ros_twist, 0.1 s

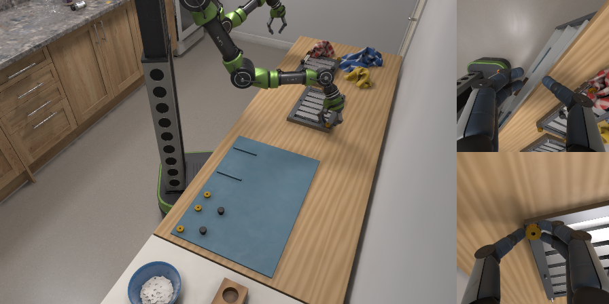R 652 -312 907, -1 1 -100, -77 64 2, 20, tips 0 -19 145, 12 18 145, -12 18 146. L 541 476 997, 0 -1 -100, 100 -4 0, 30, tips 0 24 145, 12 -23 146, -12 -23 147. Base. Camera 103 -1499 1904, 5 72 -69, 100 -8 0

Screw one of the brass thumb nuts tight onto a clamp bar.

right_twist: {linear: {x: -0.002, y: 0.003, z: 0.001}, angular: {x: -0.02, y: 0.00, z: -2.09}}
right_gripper: {position: 0.003}
right_thumb: {thumb_x: 0.000, thumb_y: 0.000, thumb_z: 0.000}
right_index: {index_x: 0.000, index_y: 0.000, index_z: 0.000}
right_middle: {middle_x: 0.000, middle_y: 0.000, middle_z: 0.000}
left_twist: {linear: {x: 0.000, y: 0.000, z: 0.000}, angular: {x: 0.00, y: 0.00, z: 0.00}}
left_gripper: {position: 0.030}
left_thumb: {thumb_x: 0.000, thumb_y: 0.000, thumb_z: 0.000}
left_index: {index_x: 0.000, index_y: 0.000, index_z: 0.000}
left_middle: {middle_x: 0.000, middle_y: 0.000, middle_z: 0.000}
cmd_vel: {linear: {x: 0.000, y: 0.000}, angular: {z: 0.00}}
